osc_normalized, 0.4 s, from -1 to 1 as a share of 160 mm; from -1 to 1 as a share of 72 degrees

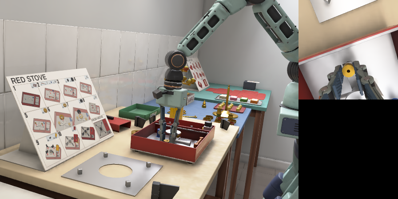R 459 270 881, 0 2 -100, 100 -7 0, 24. Base. Camera 110 1331 1236, 37 -91 -19, -92 -39 8

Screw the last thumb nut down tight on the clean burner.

[0.002, 0.001, 0.000, -0.006, 0.006, -0.706, 0.80, 0.000, 0.000, 0.000]
